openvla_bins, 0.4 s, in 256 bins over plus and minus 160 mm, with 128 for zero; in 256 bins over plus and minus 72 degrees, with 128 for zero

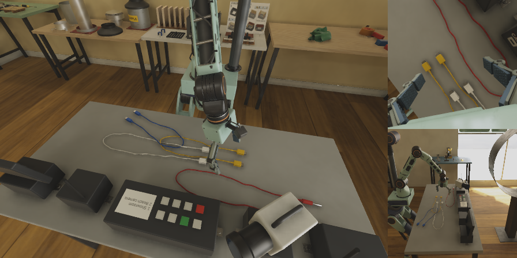R 119 95 616, 27 71 65, -57 66 -49, 138. Base. Camera 1398, 0 -70 -72

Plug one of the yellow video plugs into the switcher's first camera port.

157 137 157 117 114 106 255 128 128 128
